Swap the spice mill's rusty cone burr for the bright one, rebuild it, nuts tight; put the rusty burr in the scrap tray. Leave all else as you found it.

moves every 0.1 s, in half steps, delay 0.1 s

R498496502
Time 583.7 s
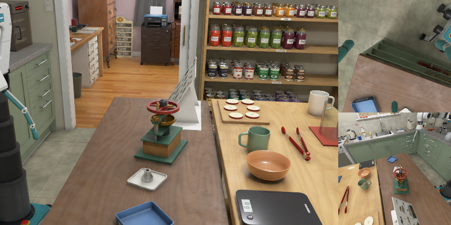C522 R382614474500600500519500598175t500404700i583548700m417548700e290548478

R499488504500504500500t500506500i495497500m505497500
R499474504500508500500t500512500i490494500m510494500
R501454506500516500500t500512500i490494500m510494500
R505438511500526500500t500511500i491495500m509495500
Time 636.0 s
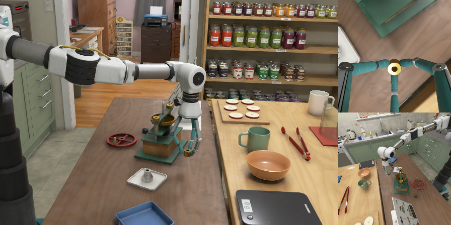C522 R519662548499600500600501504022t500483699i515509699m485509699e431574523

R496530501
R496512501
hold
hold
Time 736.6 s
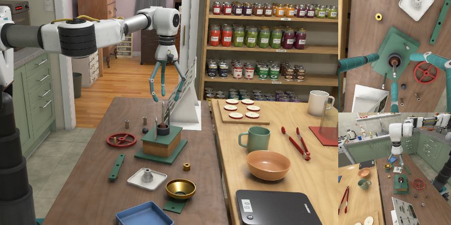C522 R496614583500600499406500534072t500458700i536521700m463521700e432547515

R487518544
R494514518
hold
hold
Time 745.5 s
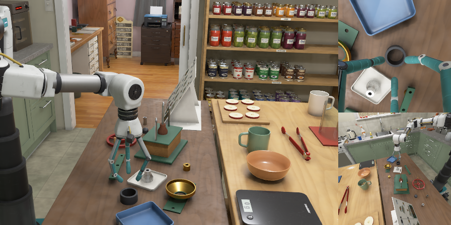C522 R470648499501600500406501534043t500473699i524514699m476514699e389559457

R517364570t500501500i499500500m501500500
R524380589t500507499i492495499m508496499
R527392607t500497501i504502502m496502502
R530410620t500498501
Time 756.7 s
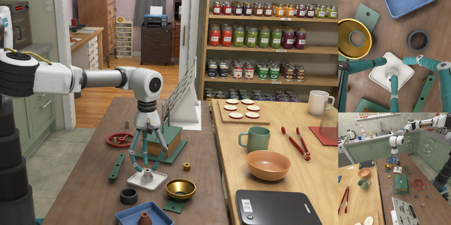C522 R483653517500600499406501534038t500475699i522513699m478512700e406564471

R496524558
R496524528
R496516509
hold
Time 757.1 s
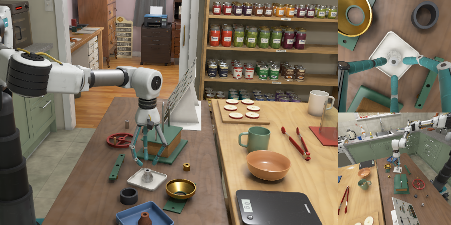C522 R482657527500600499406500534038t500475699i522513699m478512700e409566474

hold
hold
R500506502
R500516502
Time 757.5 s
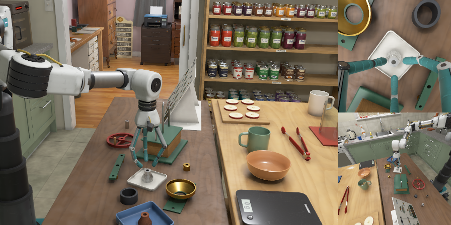C522 R482658527500600500406500534038t500475699i522513699m478512700e409566474

R501530504
R501538504t500503500i498499500m503499500
R498534502t500508500i493496500m508496500
R498526502t500511500i490494500m510494500
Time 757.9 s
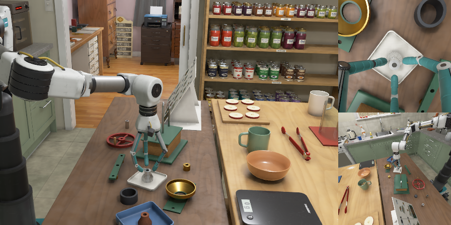C522 R483664527500600500406500534031t500479699i520511699m481511700e410569476

Rt500503499i496498499m505497499
R498504502t500507498i491495497m509495497
Rt500510496i488493495m513493495
Rm512494496
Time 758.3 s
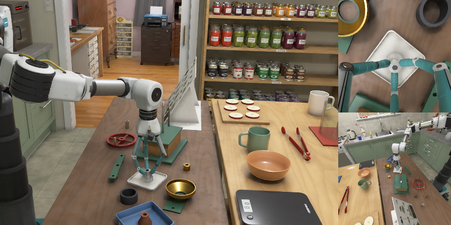C522 R483666527500600500406500534018t500485698i514508699m487507699e410569476

Ri488493496
hold
R496498501m512494495
Ri487492495
R496492501t500509497m513493495
R496478501
R498450502i486492495
R499416504
R500382508
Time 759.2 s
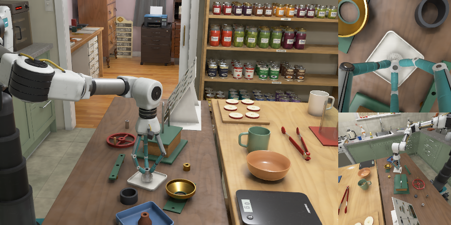C522 R483662527500600500406500534018t500485698i514508699m487507699e409567475

R499360515500498500500e502444491
R503348524e508438498
R504346538e517440511
R508352556e528442527
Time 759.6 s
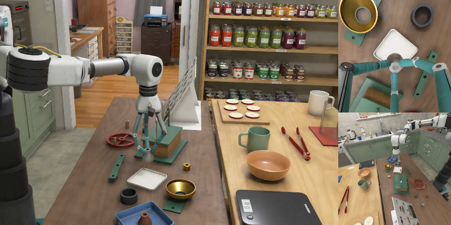C522 R483639529501600500406501533018t500485698i514508699m487507699e410557474

R512360575
R515378597
R519396617
R523418632
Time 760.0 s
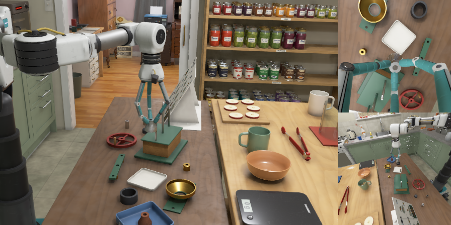C522 R486617542501600500406501533018t500485698i514508699m487507699e418549483

R527440642e560472604
R526460648e558476614
R527478650e553482621
R525490642
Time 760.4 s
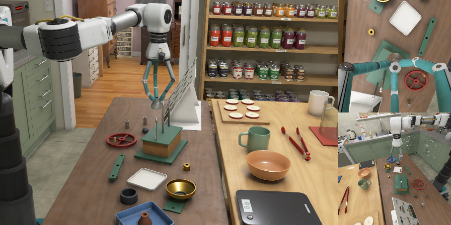C522 R491607565500600500406500533018t500485698i514508699m487507699e428544503

R521498622m513494495
R516506591
R508516554
R501516524
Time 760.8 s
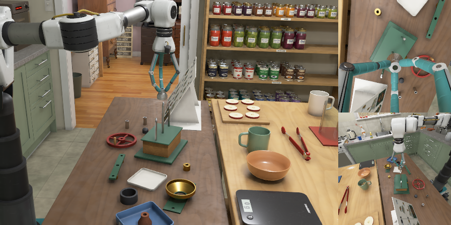C522 R495608585500600499406500533018t500485698i514508699m487507699e433545518

R498510509
hold
R497498503
hold
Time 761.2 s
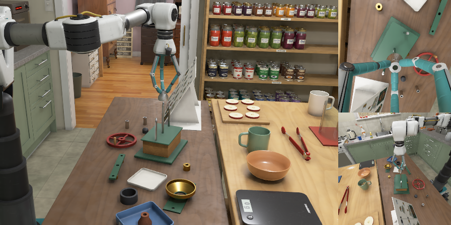C522 R495610586500600500406500533018t500485698i514508699m487508699e433546519

hold
R498504502
R500512502
R500522502
R498528502
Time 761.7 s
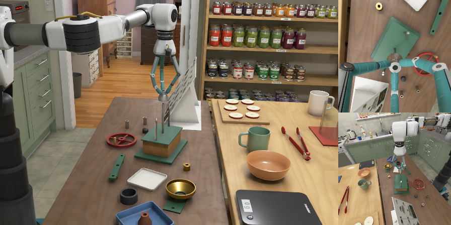C522 R495612587500600500406500533018t500485698i514508699m487508699e433547519

R497542503
R496556501
R496572501e500534498
R498584502e498540498
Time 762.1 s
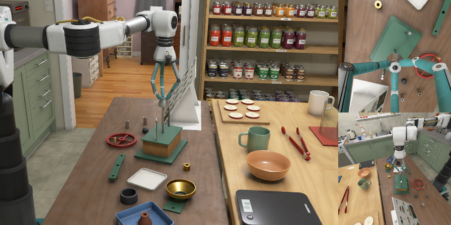C522 R495619587500600500406500533018t500485698i514508699m487508699e433552518

R498588502i486491494m513494495e498542502
R497590503e499548506
R497588503e497546505
R496584501
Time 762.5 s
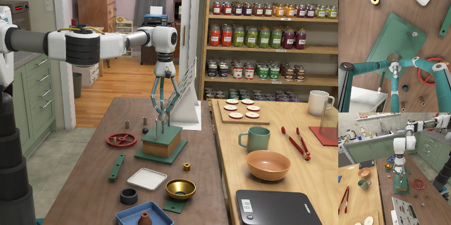C522 R495635587500600500406500533018t500485698i515508698m488508699e433559519

R498566500
R498546500t500506499i489494496m510496497
R498524502t500502500i496498499m503498499
R497510503t500499500i501500500m499500500
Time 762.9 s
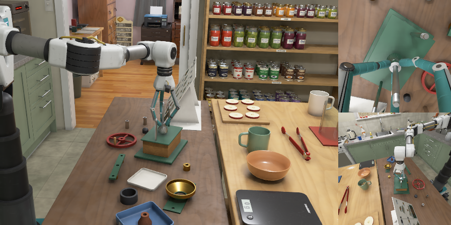C522 R495646587500600500406500533018t500485699i515508699m487508699e432564520

Ri501500500m499501500
Rt500498500i501501500m498501500
R498500500t500498500i502501500m498501500
Rt500494500i505503500m494503500
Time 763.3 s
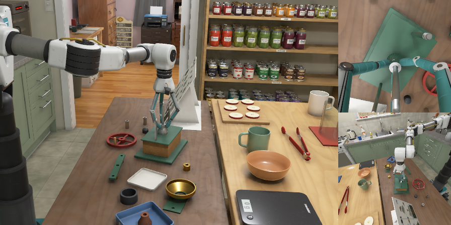C522 R495647587500600500406500533023t500483699i517509699m486509699e432564520

Rt500494500i505503500m494503500
Rt500495500m495503500
R497492503t500497501
R497476503i500501501
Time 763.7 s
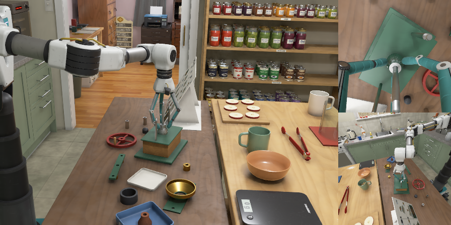C522 R495647586500600500406500533036t500476699i522512699m479512699e432564520

R497450503t500494501i504503501m495503501
R498420502t500489500i509506500m490505500
R498398502t500485500i513508500m487507500e503446493
R498386500t500489500i511506500m489506500
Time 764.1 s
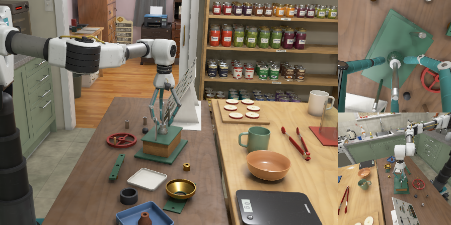C522 R495639587500600500406500533053t500466700i528516700m472516699e433559519

R496386501t500494500
R496396501
R492414490
R485440460
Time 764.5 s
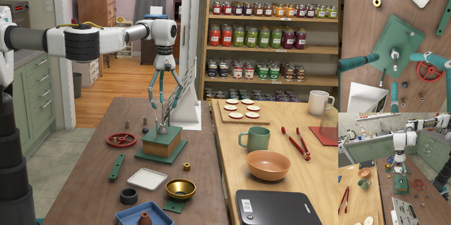C522 R495621586501600500406501533072t500458700i537521700m463521699e433550518

R476462426
R465480385e466496393
R456490362e452498373
R453496349e440500368
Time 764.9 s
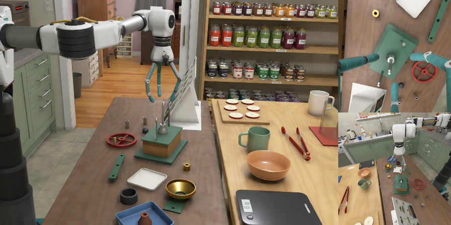C522 R491614570501600500406501533072t500458700i537521700m463521699e428548501

R450500345e431502372
R450506347
R450512347
R453522349
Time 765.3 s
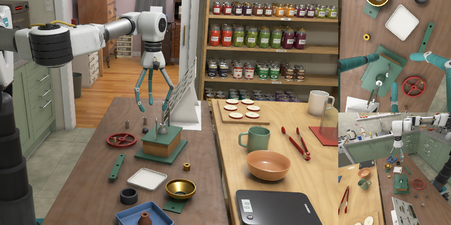C522 R484615546501600500406501533072t500458700i537521700m463521699e415549480

R453534353
R454548356e412516415
R456564362
R458584372
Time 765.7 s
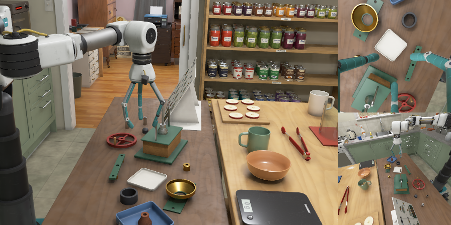C522 R476622521500600500406500533072t500458700i537521700m463521699e400552464

R463604389
R472622410
R477632431
R484630456
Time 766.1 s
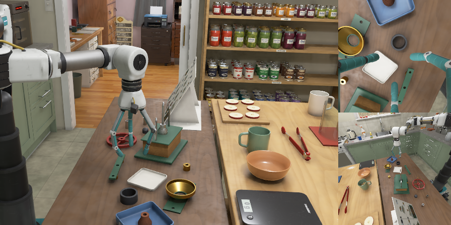C522 R471640502500600500406500533072t500458700i537521700m463521699e390558457

R489614476
R494586491e503524503
R498554498
R498526500
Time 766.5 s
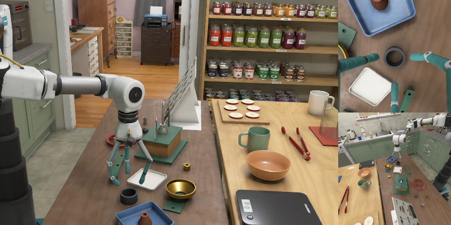C522 R469659497500600500406500533072t500458700i537521700m463521699e390563458

hold
hold
hold
R497508503
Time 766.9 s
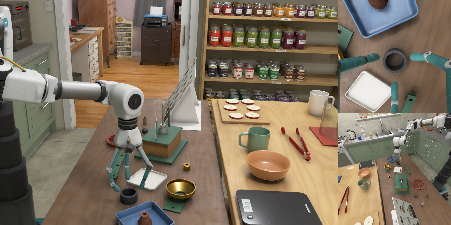C522 R469661497500600500406500533072t500458700i537521700m463521699e390563458

R497518503
R497534503
R498542500t500503500i497499500m502499500
R498540500t500509500i492496500m507496500
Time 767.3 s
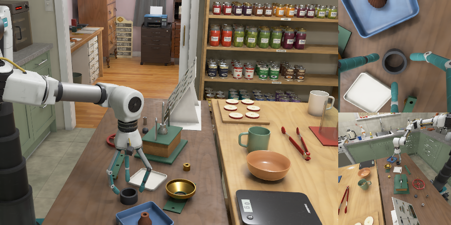C522 R469665497500600500406500533072t500458700i537521700m463521699e391565458

R498528500t500512500i489494500m510494500
R498516502t500503499i497498499m503498499
Rt500509498i489493497m511494497
Rt500517496i479488494m521489494
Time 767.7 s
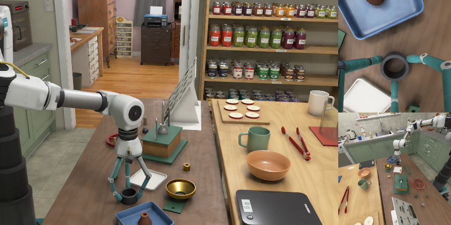C522 R470670497500600500406500533056t500466699i530517699m469517699e391567459

Rt500522495i473485492m527485493
R497498503
hold
hold
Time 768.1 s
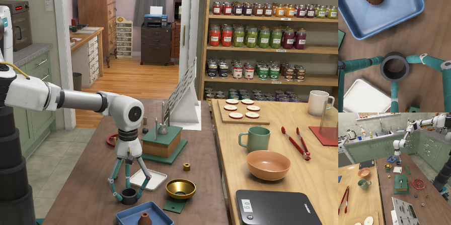C522 R470670497500600500406500533052t500469699i528516699m472516699e391567459

R497484503
R497466503
R498430502
R499398506
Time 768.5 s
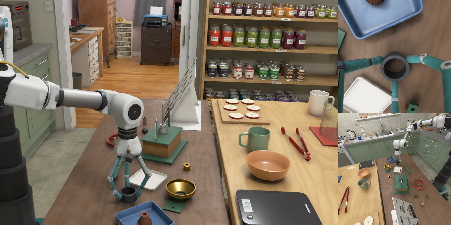C522 R469666497500600500406500533052t500469699i528516699m472517699e390565458

R501368514e496456491
R506352525
R509348543
R513354561
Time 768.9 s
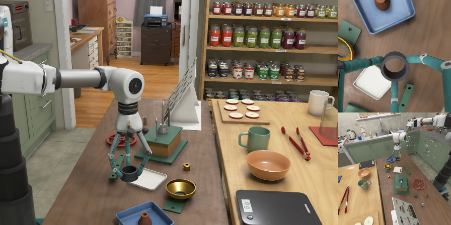C522 R471640502501600500406501533052t500469699i528516699m472517699e390558457

R520364582
R526378599
R532396616
R534412628e580466564
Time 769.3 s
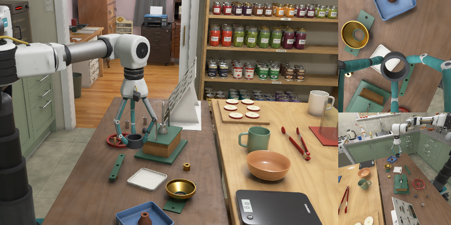C522 R475623515501600500406501533051t500469699i528516699m472517699e399553463

R537428639
R538442643
R539458649
R539468651
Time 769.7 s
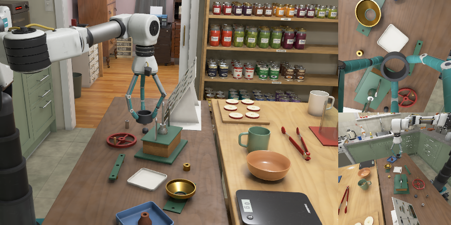C522 R481613539500600500406500533051t500469699i528516699m472517699e414548478

R540478653e573488609
R540486653e568492616
R540492653e561494622
R539494649e554496625
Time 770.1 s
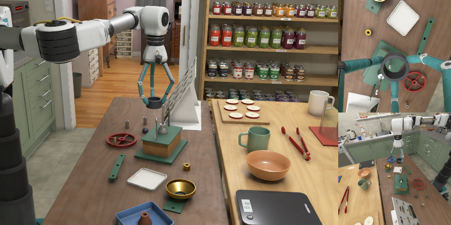C522 R490610568500600500406500533052t500469699i528516699m472517699e426546498

R533500634e545500619
R528504611e533504603
R519510576e519506569
R509514543
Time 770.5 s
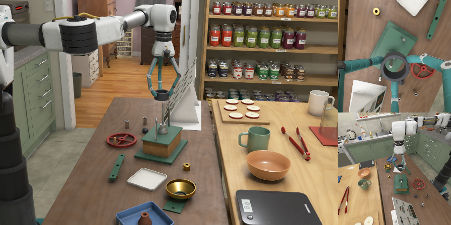C522 R494611585499600499406500533052t500469699i528516699m472517699e433546517

R502512518
hold
hold
hold
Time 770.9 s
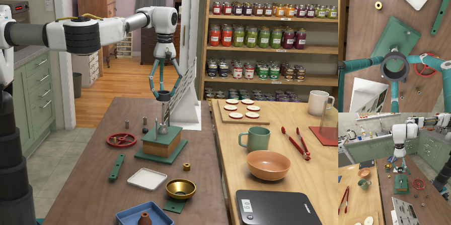C522 R495613587500600500406500533052t500469699i528516699m472517699e433547519

R496512501
R498530498
R498556498
R498572500
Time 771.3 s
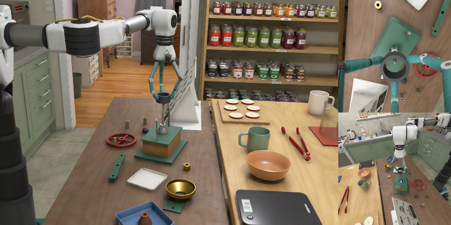C522 R495618586500600500406500533052t500469699i528516699m472517699e433550518

R498582502
R497584503e498540500
R497586503t500519495m525484491
R497586503
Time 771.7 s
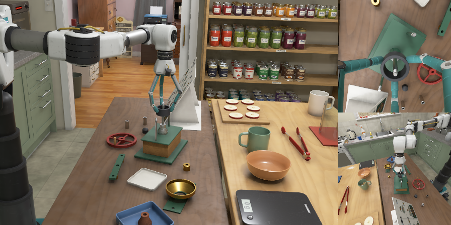C522 R495633586500600500406500533052t500469699i528516699m472517699e433557518

R498584500
R498576500
R496562501
R496542501t500514497i480489495m519488495
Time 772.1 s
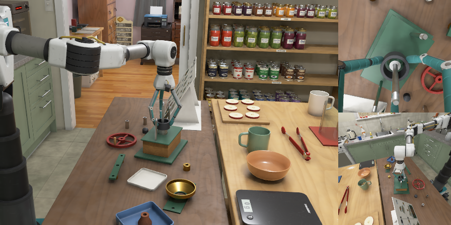C522 R495648586500600500406500533052t500469699i528516699m472516699e432564519

R497522503t500505499i493496499m507496499
R498510502t500499500i501500500m499500500
Rt500499500i501500500m499500500
Rt500498500i501501500m499501500
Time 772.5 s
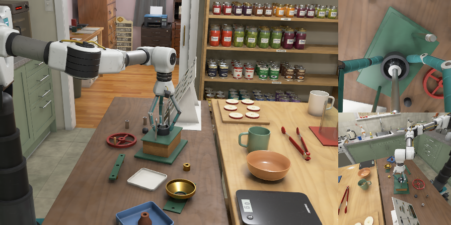C522 R495650586500600500406500533056t500467699i531517699m470517699e432566520

Rt500498500i501501500m498501500
Rt500494500i504503500m495503500
R496498501t500492500i506504500m494503500
Ri505503500
hold
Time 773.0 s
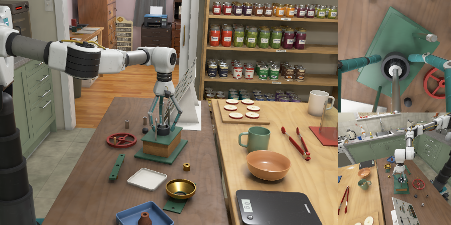C522 R495650586500600500406500533070t500459699i536521699m464521699e432566520

R498488500t500499501
R498474502
R498446502e503472497
R497420503e505460497
